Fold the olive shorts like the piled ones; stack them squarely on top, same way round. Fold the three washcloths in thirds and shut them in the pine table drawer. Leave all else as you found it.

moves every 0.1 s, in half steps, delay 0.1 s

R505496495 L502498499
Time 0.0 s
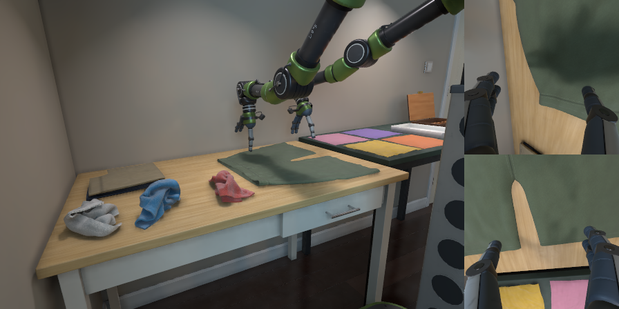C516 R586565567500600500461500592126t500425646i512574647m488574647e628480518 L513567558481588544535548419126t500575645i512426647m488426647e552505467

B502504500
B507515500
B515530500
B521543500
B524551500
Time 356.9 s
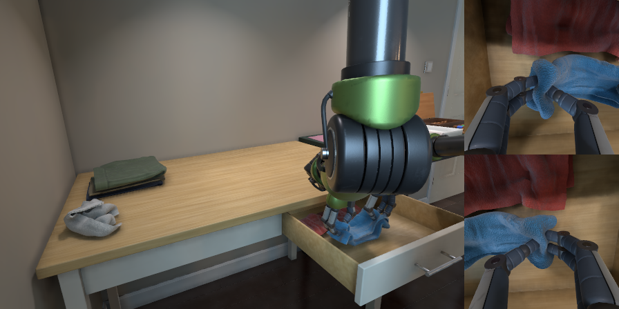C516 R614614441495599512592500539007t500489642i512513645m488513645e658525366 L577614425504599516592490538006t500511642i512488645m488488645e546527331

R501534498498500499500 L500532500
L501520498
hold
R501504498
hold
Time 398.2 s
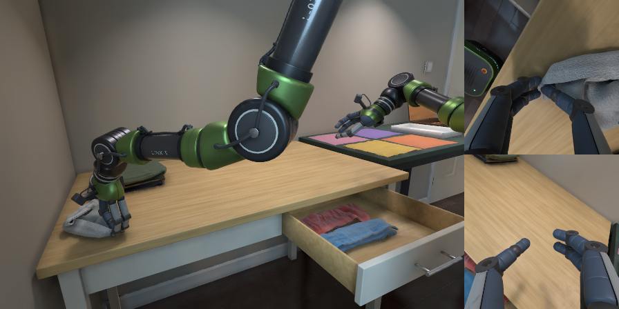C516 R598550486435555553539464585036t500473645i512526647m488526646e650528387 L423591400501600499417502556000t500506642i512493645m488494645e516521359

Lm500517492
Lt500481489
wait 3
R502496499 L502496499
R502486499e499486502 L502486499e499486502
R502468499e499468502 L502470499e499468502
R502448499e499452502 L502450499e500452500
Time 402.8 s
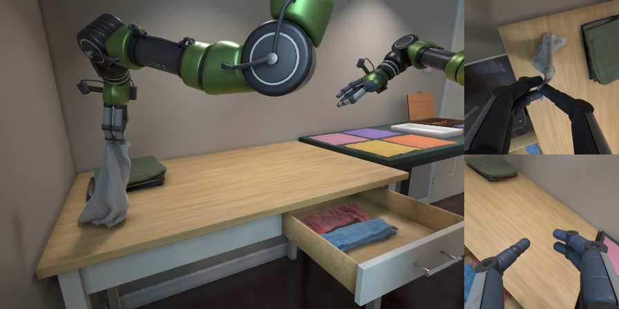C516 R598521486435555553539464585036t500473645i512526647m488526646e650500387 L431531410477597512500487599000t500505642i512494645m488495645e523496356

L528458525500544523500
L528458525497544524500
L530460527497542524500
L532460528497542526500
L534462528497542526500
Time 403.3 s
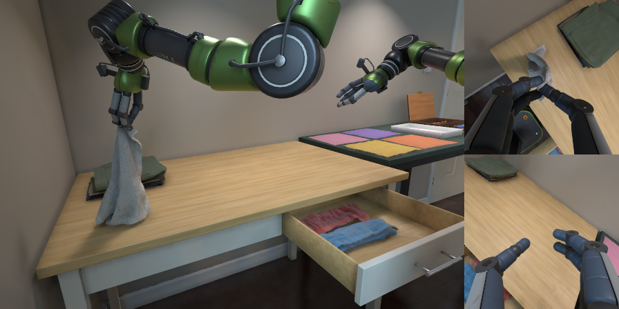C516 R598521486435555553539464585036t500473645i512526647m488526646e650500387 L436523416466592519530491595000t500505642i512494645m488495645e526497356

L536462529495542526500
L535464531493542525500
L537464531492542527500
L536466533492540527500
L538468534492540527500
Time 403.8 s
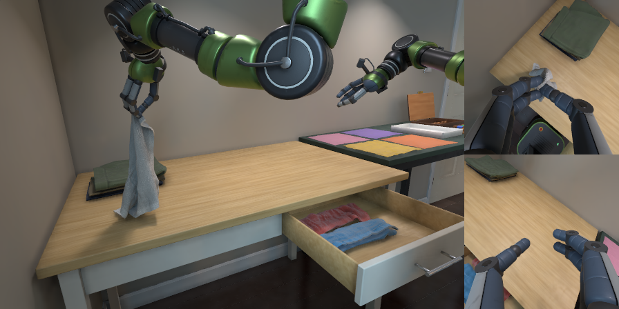C516 R598521486435555553539464585036t500473645i512526647m488526646e650500387 L442516422457586526556503583000t500505642i512494645m488495645e529498356

L540468534494542528500
L542468535495542526500
L542470535495542526500
L544470535495542526500
L544472537494542528500
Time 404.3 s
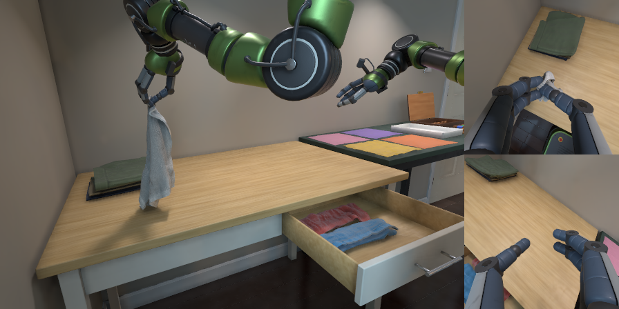C516 R599521486435555553539464585036t500473645i512526647m488526646e650500387 L450510429451579536574517565000t500505642i512494645m488495645e531498356

L546472538496542528500
L547472540494542528500
L549474541494540528500
L551474541494540528500
L551476541494540528500
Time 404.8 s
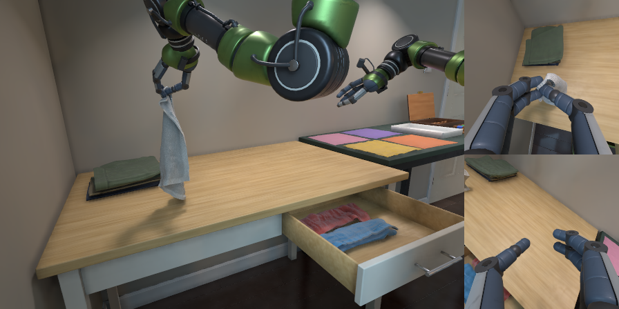C516 R599521486435555553539464585036t500473645i512526647m488526646e650500387 L458505437448571547584534541000t500505642i512494645m488495645e534498357

L551476541494540529500
L553478542494540529500
L555478542496540530500
L557480543496540530500
L558482543494540529500
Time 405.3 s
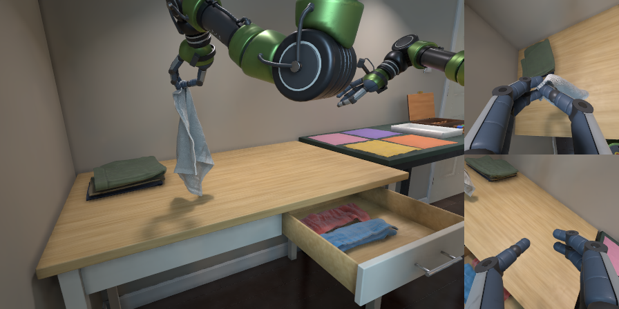C516 R599521486435555553539464585036t500473645i512526647m488526646e650500387 L468501446449563558584552517000t500504641i512494645m488495645e536499358

L560482546493538531500
L560482546493538531500
L562484546493538531500
L562484546493538531500
L564486547493538531500t500483490
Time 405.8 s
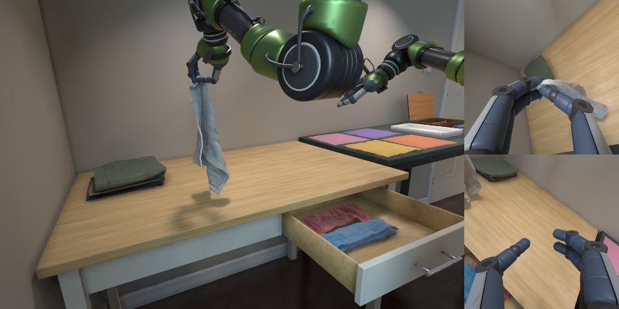C516 R599522486435555553539464585036t500473645i512526647m488526646e650500387 L480498456453555568572569494000t500504641i512494645m488495645e538499359

L566486547493538531500
L568488548495538532500
L568488548495538532500
L569488549495538534500
L569490549493536533500
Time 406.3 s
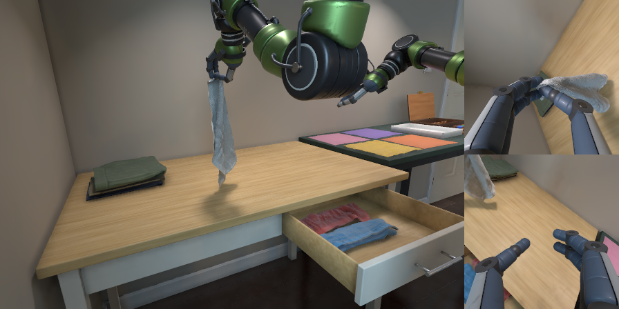C516 R599522486435555553539464585036t500473645i512526647m488526646e650500387 L493496466460549577552582475000t500504641i512494645m488495645e540498361

L571492549493536533500
L572492547493536533500
L574494548493536533500
L576494548495536534500
L576496546495536534500
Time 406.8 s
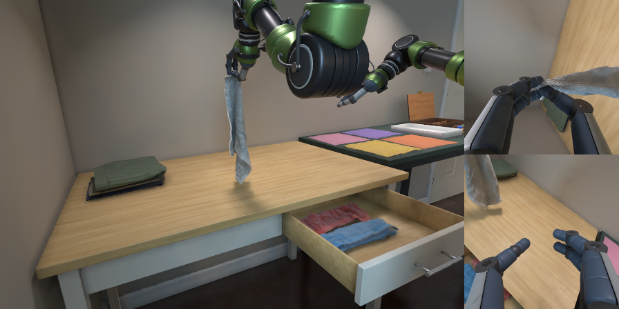C516 R599522486435555553539464585036t500473645i512526647m488526646e650500386 L507494476469545584525589462000t500504641i512494645m488495645e542498365

L576496546495536534500
L573496543493534531500
L566498539494530529500
L557498533495526524500
L549498526497522520500
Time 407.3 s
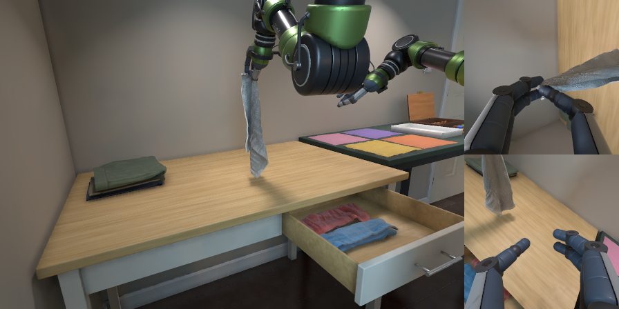C516 R599522486435555553539464585036t500473645i512526647m488526646e650500386 L520494484478543588497590456000t500504641i512495645m488495645e545497369

L538498519498518516500
L528498512499512512500
L517500507498508508500
hold
hold
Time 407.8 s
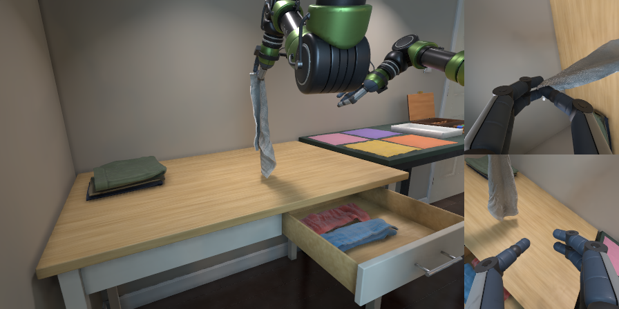C516 R599522486435555553539464585036t500473645i512526647m488526646e650500386 L526494488482543589486588455000t500504641i512495645m488495645e546497371

hold
hold
hold
hold
L499496496
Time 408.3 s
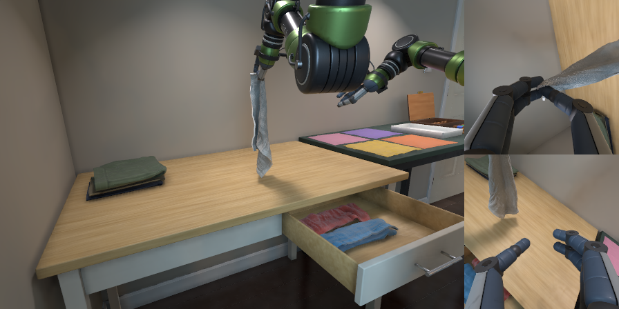C516 R599522486435555553539464585036t500473645i512526647m488526646e650500386 L526494488482543589486588455000t500504641i512495645m488495645e546497371

hold
hold
hold
hold
hold
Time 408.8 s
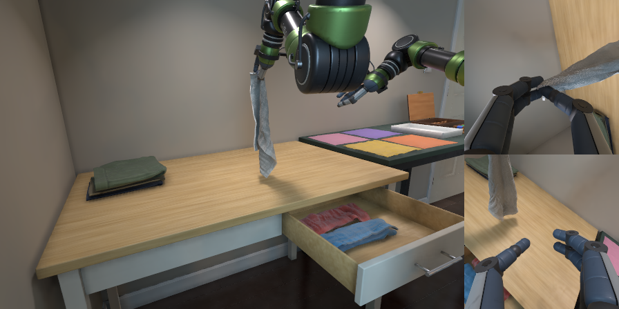C516 R599522486435555553539464585036t500473645i512526647m488526646e650500386 L526494487482543589486588455000t500504641i512495645m488495645e546497371

hold
hold
hold
hold
hold
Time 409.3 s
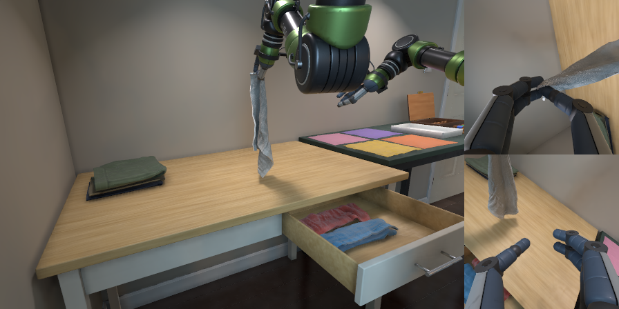C516 R599522486435555553539464585036t500473645i512526647m488526646e650500386 L526494487482543589486588455000t500504641i512495645m488495645e546497371

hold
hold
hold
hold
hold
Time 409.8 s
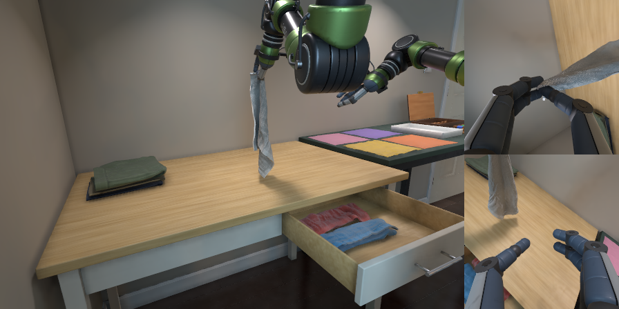C516 R599522486435555553539464585036t500473645i512526647m488526646e650500386 L526494487482543589486588455000t500504641i512495645m488495645e546497371

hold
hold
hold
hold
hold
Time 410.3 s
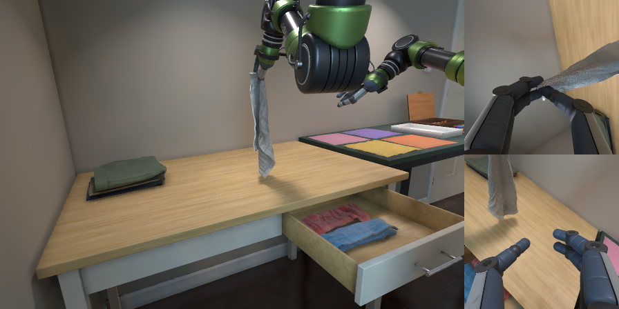C516 R599522486435555553539464585036t500473645i512526647m488526646e650500386 L526494487482543589486588455000t500504641i512495645m488495645e546497371

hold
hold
R491504493499498504500t500501500i500499500m500499500
R482512491500498508500t500502500i500498500m500498500
R469522485498498516500t500501500i500499500m500499500
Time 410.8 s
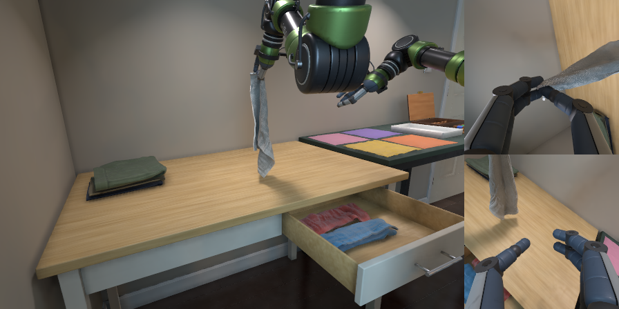C516 R598522485434554552539465585035t500474645i512526647m488526646e650500386 L526494487482543589486588455000t500504641i512495645m488495645e546497371

R456528479497498520500t500503500i500497500m500497500
R441538473494496528500t500500501i500500501m500500501
R430546470495494532500i500501500m500501500
R422552466494494536500i500501500m500501500
R420554465494494538500
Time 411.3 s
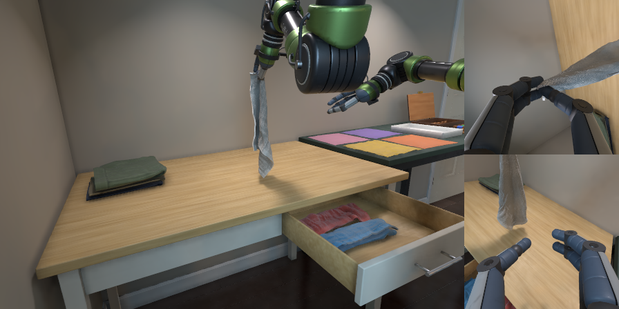C516 R586529481424543549542475587034t500474646i512525647m488525647e651500384 L526494487482543589486588455000t500504641i512495645m488495645e546497371

R418556465494494538500
R418556465493494540500
R418556465494494538500
R420556465494496538500
R428550467495496534500
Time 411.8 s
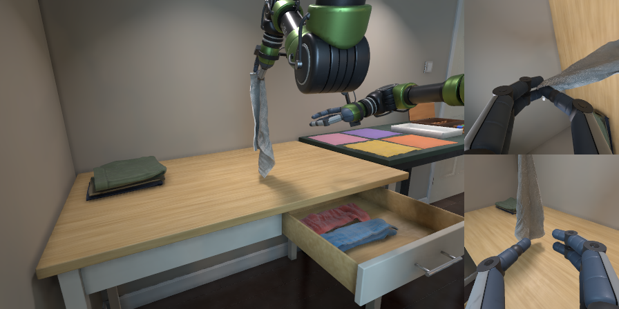C516 R570540475414524544543490590034t500474646i512525647m488525647e651500387 L526494487482543589486588455000t500504641i512495645m488495645e546497371

R437544472494496529500
R451534476495496524500
R461524483497498518500
R477516487
hold
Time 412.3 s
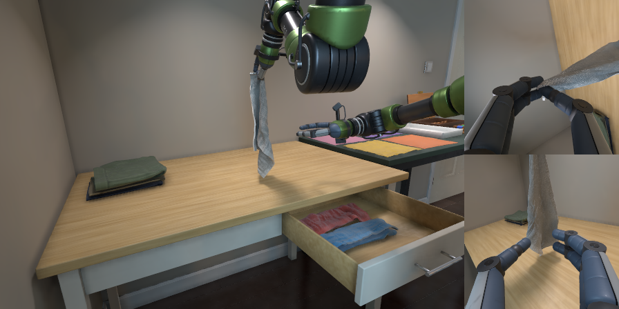C516 R560546471410511542542499591034t500474646i512525647m488525647e649500393 L526494488482543589486588455000t500504641i512495645m488495645e546497371

R497502495
hold
hold
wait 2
R499498498
hold
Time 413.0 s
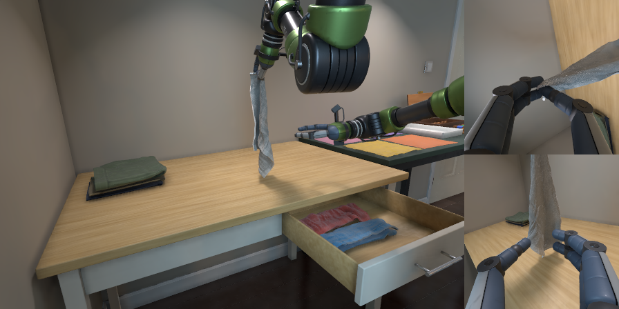C516 R559547470410511542542500591034t500474646i512525647m488525647e648500393 L526494487482543589486588455000t500504641i512495645m488495645e546497371

hold
R499498498
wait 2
L501500496501498498500
L499500496501494496500
L499498496500490492500
L501498496501488488500
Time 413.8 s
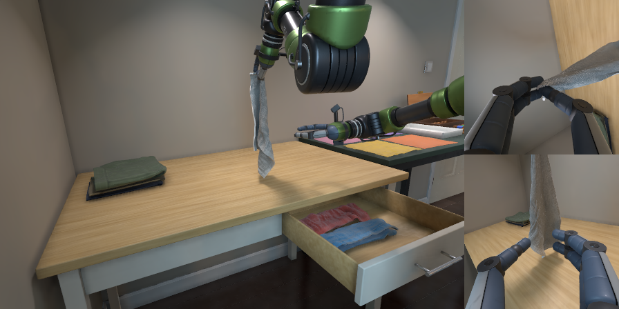C516 R559547470410511542542500591034t500474646i512525647m488525647e648500393 L526494487481543588488588455000t500504641i512495645m488495645e546497371

L501496498501484482500
L501498498502480480500
L499496498501476475500
L499498496502472471500
L499496496500470469500
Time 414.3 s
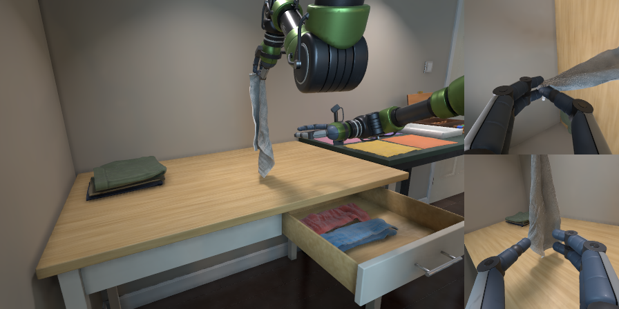C516 R559547470410511542542500591034t500474646i512525647m488525647e648500393 L525494487476545586504589455000t500504641i512495645m488495644e546496373

L499498496501470467500
L499496496501470467500
L497496495501470467500
L497496497503468468500
L497496497503468468500
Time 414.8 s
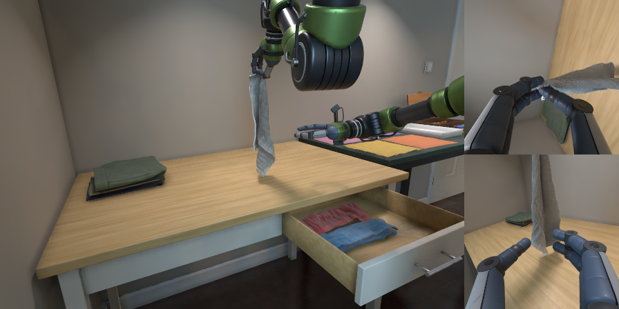C516 R559547470410511542542500591034t500474646i512525647m488525647e648500393 L525494487469550581532585459000t500504641i512495645m488495644e545495376

L499498496501468467500
L499498496501468467500
L499498496500470469500
L499496498500470469500
L499496498503470468500
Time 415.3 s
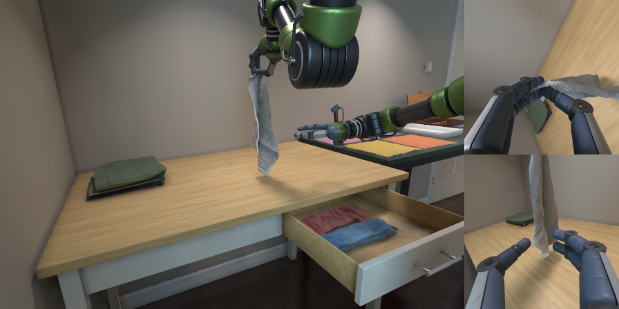C516 R559547470410511542542500591034t500474646i512525647m488525647e648500393 L524494486464557574558576470000t500504641i512495645m488495644e544494378

L497496495503468468500
L497496495503468468500
L497496495501468467500
L499496498501470467500
L499496498501470467500
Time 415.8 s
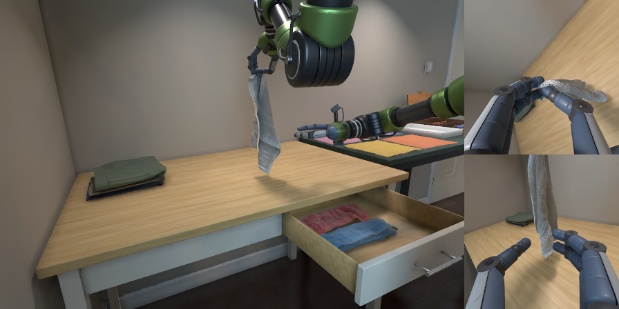C516 R559547470410511542542500591034t500474646i512525647m488525647e648500393 L524493486462564567577561485000t500504641i512496645m488495644e543494380

L497496497501470467500
L497496495503468468500
L497496495503468468500
L499496496502468469500
L497496495500468469500
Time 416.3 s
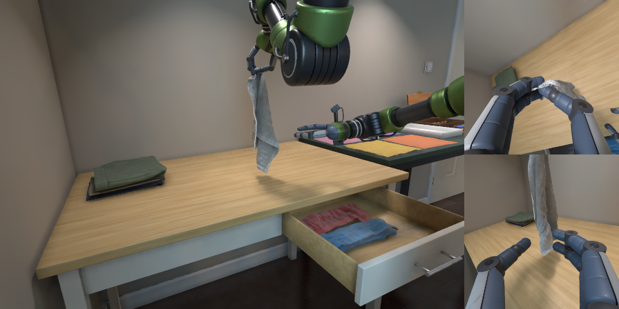C516 R559547470410511542542500591034t500474646i512525647m488525647e648500393 L523493485464572560590543503000t500504641i512496645m488495644e541493381

L497498497501470467500
L497498497501470467500
L497496497503470468500
L497496497503468468500
L497496495503468468500
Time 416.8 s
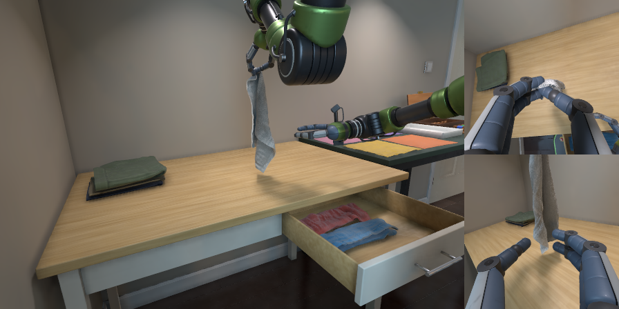C516 R559547470410511542542500591034t500474646i512525647m488525647e648500393 L522493485468579553595523522000t500504641i512496645m488495644e540493381

L497496495501468467500
L497498495500470469500
L497496497502472471500
L497498497501474473500
L497498497502478478500
